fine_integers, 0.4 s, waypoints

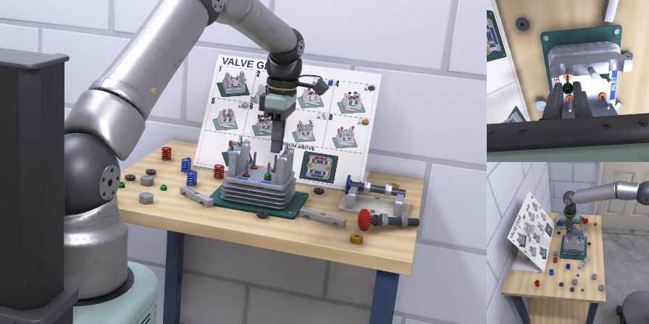R 674 -143 122, 0 0 -100, -100 0 0, 14. Camera -808 -461 545, 92 24 -29, 28 -96 8
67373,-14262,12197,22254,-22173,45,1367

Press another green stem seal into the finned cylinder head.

67464,-14223,10601,22262,-22166,45,0
